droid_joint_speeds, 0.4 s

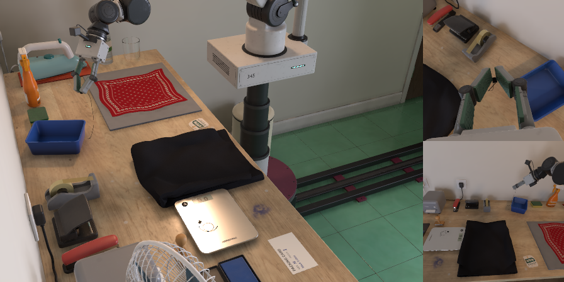R joints 75 39 121 27 53 140, 350 -830 1131, 51 -49 -71, -70 -72 -1, 7. Torso joints 399. Camera 1680 -1011 1825, -75 35 -56, 41 91 1

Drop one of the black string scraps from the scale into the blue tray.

[0.18, 0.06, -0.05, -0.02, -0.01, 0.01, 0.96, 0.000]
